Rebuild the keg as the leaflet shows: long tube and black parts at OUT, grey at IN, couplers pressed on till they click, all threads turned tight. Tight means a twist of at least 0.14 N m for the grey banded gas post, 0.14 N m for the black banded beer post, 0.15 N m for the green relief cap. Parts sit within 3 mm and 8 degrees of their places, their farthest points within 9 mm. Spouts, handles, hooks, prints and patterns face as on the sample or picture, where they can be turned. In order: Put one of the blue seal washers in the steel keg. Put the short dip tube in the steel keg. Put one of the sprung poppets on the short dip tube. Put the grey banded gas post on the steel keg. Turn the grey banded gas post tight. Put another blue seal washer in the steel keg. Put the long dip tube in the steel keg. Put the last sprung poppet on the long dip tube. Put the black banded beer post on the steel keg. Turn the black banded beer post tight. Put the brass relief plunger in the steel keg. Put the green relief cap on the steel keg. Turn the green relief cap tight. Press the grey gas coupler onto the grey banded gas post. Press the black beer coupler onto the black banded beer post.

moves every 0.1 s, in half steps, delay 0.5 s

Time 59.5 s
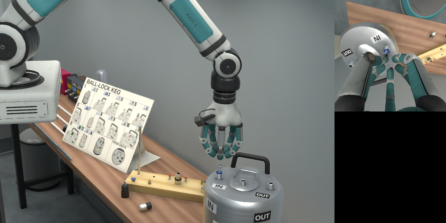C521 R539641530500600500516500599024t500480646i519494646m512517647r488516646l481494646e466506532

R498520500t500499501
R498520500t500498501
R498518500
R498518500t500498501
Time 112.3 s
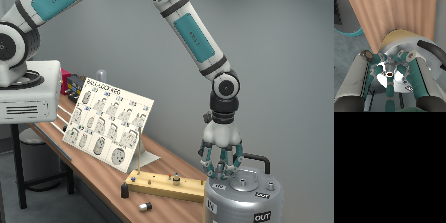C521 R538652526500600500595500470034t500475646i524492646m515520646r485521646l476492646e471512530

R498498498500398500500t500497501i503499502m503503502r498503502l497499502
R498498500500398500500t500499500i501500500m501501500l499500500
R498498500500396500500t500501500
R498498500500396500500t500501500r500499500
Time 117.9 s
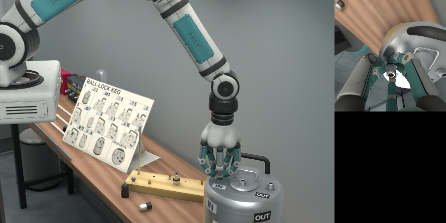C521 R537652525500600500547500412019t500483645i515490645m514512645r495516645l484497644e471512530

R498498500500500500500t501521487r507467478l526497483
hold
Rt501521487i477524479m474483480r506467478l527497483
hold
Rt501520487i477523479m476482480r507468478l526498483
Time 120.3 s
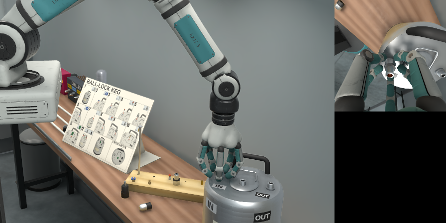C521 R538652526499600500547500412036t500474647i525492647m516520646r485522647l475492647e471512530

R442516566501474492500t500502499i496501498m498497498r503497498l504501498
R449522557500478482500t500508496i489504494m494491494r507491494l511504494
R454524547501480474500t500497502i504499503m503503503r497504503l495499503
R459526542501482470500
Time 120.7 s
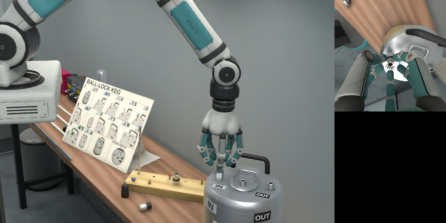C521 R537639527500600500558500419028t500478646i521493646m513518645r487517645l479493646e464504532

R461526540502484468500i510497505l490497505
R459526542504482468500
R459526542504482468500
R461528540504484466500m500501500
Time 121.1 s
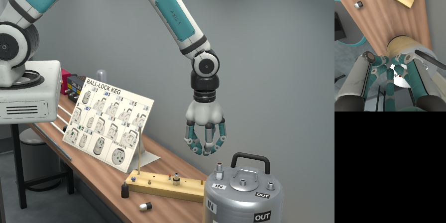C521 R526643540509600500572493431010t500485642i511496641m508510641r494509641l489496641e458498538

R461530542504484466500
R461530542504482468500
R457532545505480470500
R450536553505478472500
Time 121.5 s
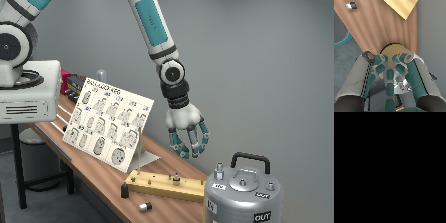C521 R517649551535593505578474443028t500477647i521493646m513517647r487518647l479493647e456497542

R445540560502476478500
R442544566501472488500
R444544566498472502500
R447542562492474515500
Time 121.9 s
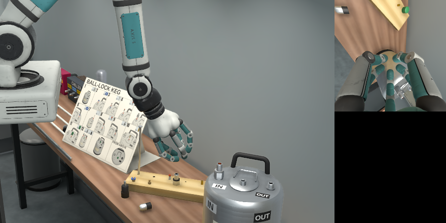C521 R510655560554584512576458451029t500477647i521493646m513518647r487518647l479493647e462504550

R452536555487476523500
R458530548485478525500
R467526545485482526500
R467524543483484528500
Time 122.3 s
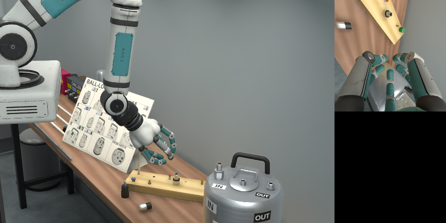C521 R498665574560577524579449466029t500477647i521493646m513518647r487518647l479493647e468516564

R467524541483482528500
R467526541481482526500
R467526541481482526500
R465524542481484526500
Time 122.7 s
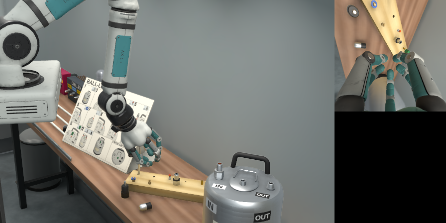C521 R487674587542588524591461485029t500477647i521493646m513518647r487518647l479493647e463517574

R470522537481484522500
R472520531484486518500
R479514524486490515500
R486510517491494509500
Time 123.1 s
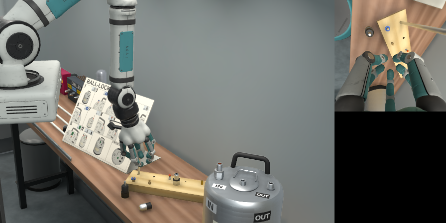C521 R479681598517598514598482504029t500477647i521493646m513518647r487518647l479493647e459518582

R491504509496496504500
R496500502500498502500
R498498498
hold
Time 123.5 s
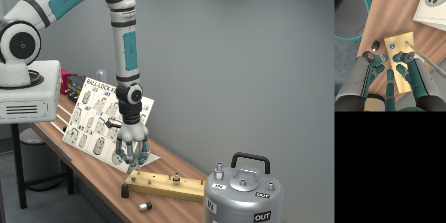C521 R473686605502600502599498516029t500477647i521493646m513518647r487518647l479493647e456523589

hold
hold
R500516500502500498500
R502536504504502498500
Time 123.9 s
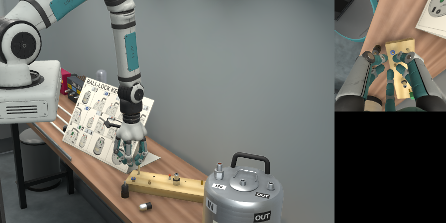C521 R472686606500600500598500518029t500477647i521493646m513518647r487518647l479493647e456524590

R501548506504502498500
R501552506504500498500
R500550502502500498500
R500542500
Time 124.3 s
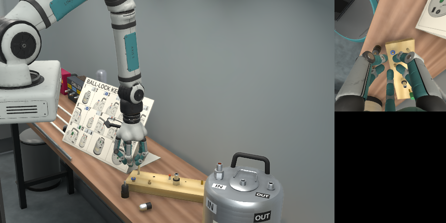C521 R472688606500600500598500518029t500477647i521493646m513518647r487518647l479493647e456526590

R500530500
R498520500
R498508498
hold
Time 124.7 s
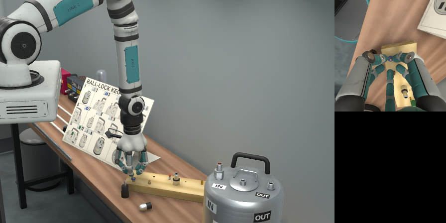C521 R472699608501600502599499517029t500477647i521493646m513518647r487518647l479493647e460536594

hold
hold
hold
Rt500502500i499500500m499499500r502498500l502500500
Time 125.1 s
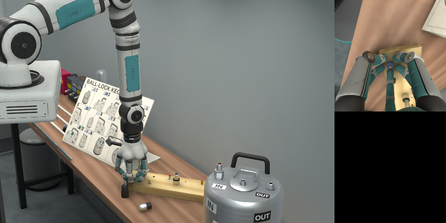C521 R472705608501600502599498517029t500477647i521493646m513518647r487518647l479493647e460541595

Rt500506500i496501500m497496500r503496500l505501500
Rr504495500
Rt500506500i495502500m497496500r504495500l505502500
Rt500504500i495502500m497496500l505502500
Rt500501500i499500500m499499500r501498499l501501500
Rt500503497i496501497m497496497r503495496l504501497
Rt500503498
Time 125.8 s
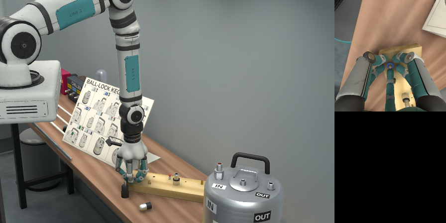C521 R473704608501600502599498517023t500481647i520494647m512516647r489515647l481494647e461541595

Rt500504499i496501499m497496498r504495498l505501498
Rt500504499
Ri497501499l504501499
Rr503495497
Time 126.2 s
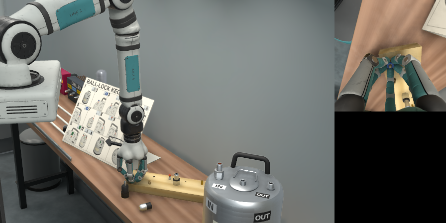C521 R473704608501600502599498517015t500485647i515495646m509513647r491512647l485495647e461541595

hold
hold
hold
R498480498500500500500
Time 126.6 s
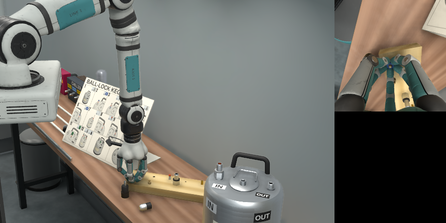C521 R473704608501600502599498517013t500486647i514495646m509512646r492512647l486495646e461541595

R496458496498500500500
R497436490496500502500
R500420484494498501500
R520418468496492502500
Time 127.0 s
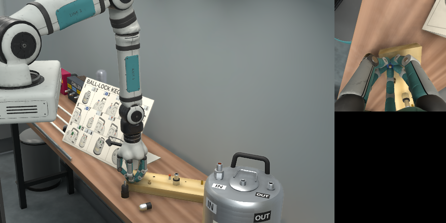C521 R473704608501600502599498517013t500486647i514495646m509512646r492512647l486495647e461541595

R540424452498486502500t500504498i496501498r504495497
R555434442500480502500t500505498i496502498r504494497l505502498
R561444438500476500500m497496497l505502497
R563448437498476500500
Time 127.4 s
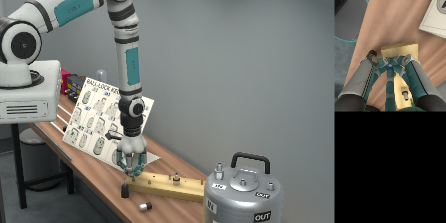C521 R472694607501600500599499517013t500485647i514495646m509512646r492512647l486495646e458529592

R565448437498476500500l505501497
R565448437500474498500
R563448437500474498500m497496498l504500498
R563448437498476500500
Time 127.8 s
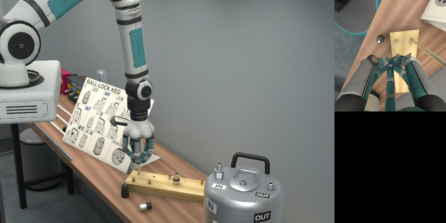C521 R482678596500600500596500529013t500486647i514495646m509512646r492512647l486496647e460516577

R565448437498476500500
R565448437500476500500i496501498r504495497
R565448437500476500500m497497498l503501499
R563448437498474500500t500504498i496500498m498497498
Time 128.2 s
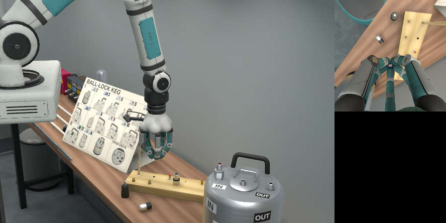C521 R497667582500600500588500547013t500486647i514496646m509512646r492511647l486496646e462509563

R563448437498474500500
R566450435500476500500
R568454433500476498500m498498499r503495497
R568460433500476498500
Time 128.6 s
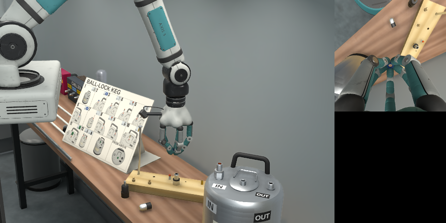C521 R512655568500600500578500563013t500486647i514496646m509512646r492511647l486495646e462504552

R568464431498476500500
R570470429498474500500i497502498l503501498
R572476430500474500500
R572482428500476500500i498502499
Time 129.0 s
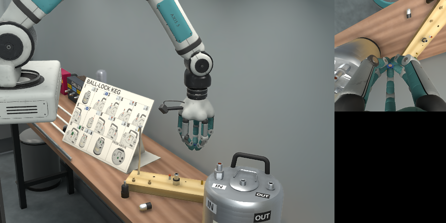C521 R529643553501600500562500578013t500486647i514495646m509512646r492512647l486495647e462503543

R572488428500476498500i497502498
R572492430500476498500
R572496432498476498500i496501498
R563498439498478498500
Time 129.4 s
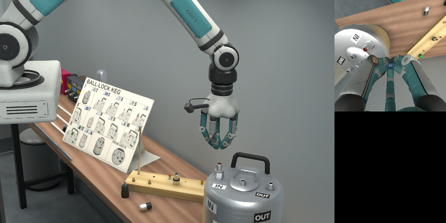C521 R543637539500600499548500588013t500486647i514495646m509512647r492512647l486495647e467507536

R552498447500482500500
R536498464500488500500
R521498478500494498500
R507498489500496498500
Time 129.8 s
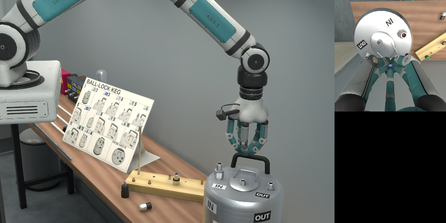C521 R561635522501600500528500596013t500486647i514496645m509512647r492512647l486496646e475518529

R500498496
hold
hold
R498520502
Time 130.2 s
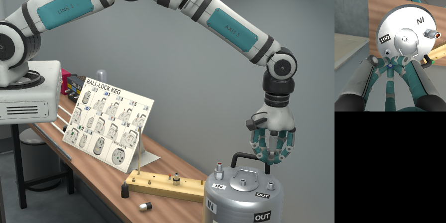C521 R571635513501600500518500598013t500486647i514495645m509512647r492512647l486496646e479526524

R498542502
R498552500
R498550500
R496542500
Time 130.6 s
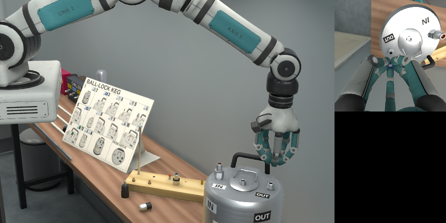C521 R571635512501600500517500599013t500486647i514495645m509512647r492512647l486496646e480527524

R498532500
R498522500
R498514500
hold
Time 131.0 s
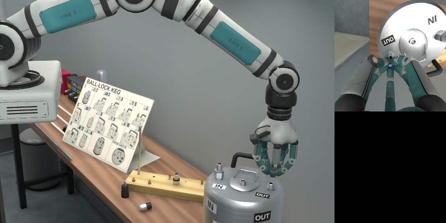C521 R571646513501600500517500599013t500486647i514495645m509512647r492512647l486496646e482532524

R496500500
hold
hold
Ri497501499r503496498l502500499
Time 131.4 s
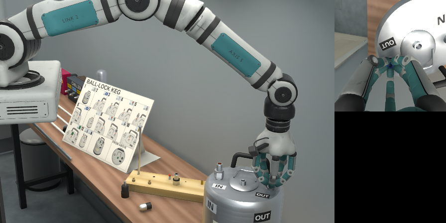C521 R571652513501600500517500599013t500486647i514495645m509512647r492512647l486496646e484536524

R498500500500498500500t500501500i499500500m499499500r501499500l501500500
Rt500499500i501500500m500501500r500501500l499500500
hold
Rt500499500i501500500m501501500r499501500l499500500
Rt500499500i502499500m501501500r499501500l499499500
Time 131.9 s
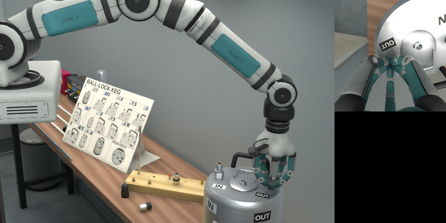C521 R571652513501600500517500599013t500486647i514495645m509512647r492512647l486496646e484536524

Rt500497500i504499500m502503500r498503500l497499500
Rt500494500i508498501m503504500r496505500l495498500
Ri506498501r497504499
Ri503499501
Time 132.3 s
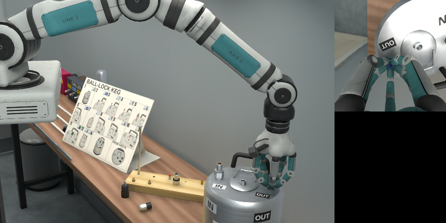C521 R571652513501600500516500599016t500484647i515495645m510514647r491513647l485495646e484536524

hold
Rt500500499i499500500
R498484500
R496462500i499500500
R485450512499500494500t500499500i501500500r499501500l499500500
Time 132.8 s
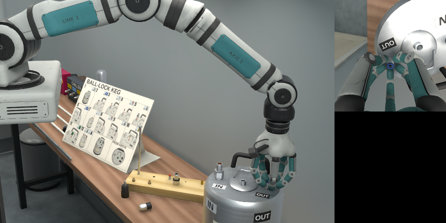C521 R571652513501600500516500599027t500478647i522493646m512517647r488517646l480493646e484536524

R468450535498500484500i501500500
R452456551499500476500
R443466560499500470500
R439476564502500468500
R436480569502500466500
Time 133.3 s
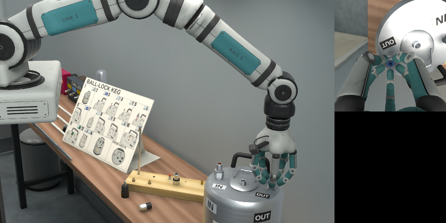C521 R571647513502600500516500599027t500479646i521493646m513518647r487518646l480493647e481530525

R434482571504500464500
R432484571506498462500
R432488569508498463500
R432492571512498465500
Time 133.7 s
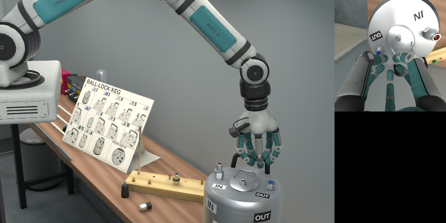C521 R561638525522598499516498599029t500478646i522493646m513518647r487518646l479493647e468508531

R431494579514496467500
R428496583515496474500
R427498580516496482500
R427502578517494492500
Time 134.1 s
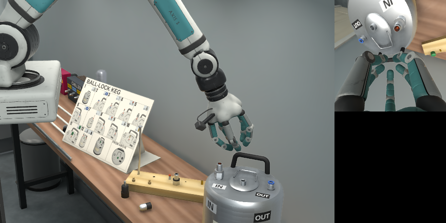C521 R545634543551586503513489598029t500478646i522493646m513518647r487519646l479493647e456496537

R429506579516492502500
R431508579515492512500
R431510579512494519500
R431508577505494527500
